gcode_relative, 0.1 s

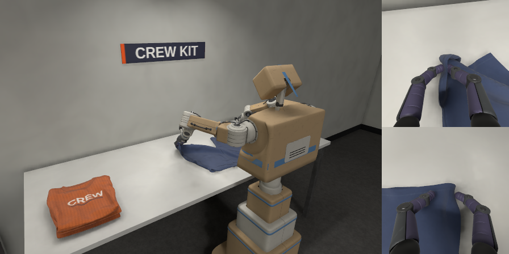R 643 -309 822, 56 -15 -81, -24 -97 1, 41, tips 0 -29 146, 0 28 147. L 655 227 860, 66 -6 -75, -8 -100 1, 0, tips 0 8 146, 0 -9 147. Base. Camera -703 1012 1633, 78 -51 -37, -55 -84 1

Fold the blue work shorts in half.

T1 G91 G1 X-0.4 Y-0.1 Z1.2
T2 G91 G1 X0.0 Y0.0 Z0.0 A0.0 B0.0 C0.0 S0.0
